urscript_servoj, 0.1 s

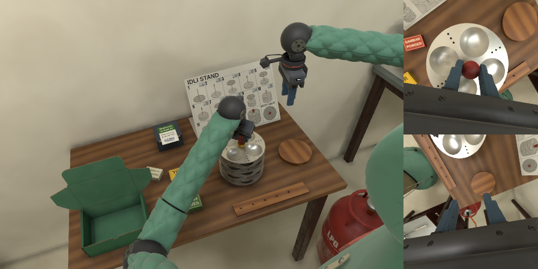R joints 65 69 -60 124 85 -100 -10, 622 -374 369, 0 0 -100, 89 -46 0, 46. L joints 46 6 -59 100 -137 94 7, 691 -234 206, 17 -32 -93, -89 -46 0, 30. Torso joints 849. Base. Camera 100 246 991, 63 -33 -71, -54 -83 -9
servoj([1.1307, 1.2011, -1.0495, 2.1634, 1.4917, -1.7457, -0.1815]) # right
rq_move(148) # right
servoj([0.8023, 0.1044, -1.0266, 1.7474, -2.3934, 1.6357, 0.1282]) # left
rq_move(186) # left
set_torso([0.849])
set_base([0.000, 0.000, 0.0000])

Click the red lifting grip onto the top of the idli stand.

servoj([1.1314, 1.2024, -1.0487, 2.1669, 1.4925, -1.7462, -0.1793]) # right
servoj([0.8061, 0.1023, -1.0249, 1.7487, -2.3880, 1.6438, 0.1315]) # left
rq_move(255) # left
set_base([0.000, 0.000, 0.0001])
